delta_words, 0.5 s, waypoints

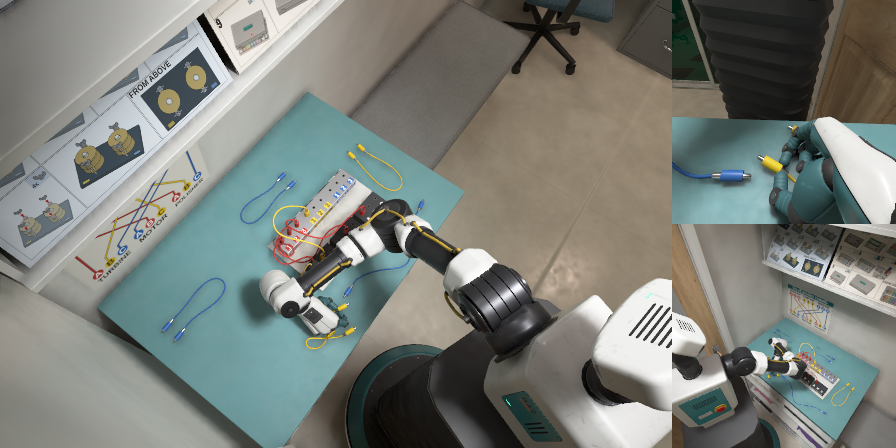R 72 1275 312, 43 85 31, 59 0 -81, 1, tips 19 33 107, 21 54 109, 7 44 67, -9 40 59, -21 40 54. Base. Camera 1272, 5 91 41, 100 -5 0

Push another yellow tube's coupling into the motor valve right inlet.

R right 1 up 2 tipaway 0 open 13t498493499i497514498m500500506r500499505l500499504
